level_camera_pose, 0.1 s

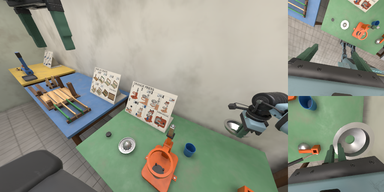R 483 432 294, 0 100 0, 52 -1 86, 12. L -242 28 292, 0 100 1, 93 0 -37, 110. Base. Camera 652, 0 56 83, 100 0 0
R621608324500600500552499586012 L439507323500600501593500463110 B500500500

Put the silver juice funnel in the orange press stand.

R610608318500600500547500588000
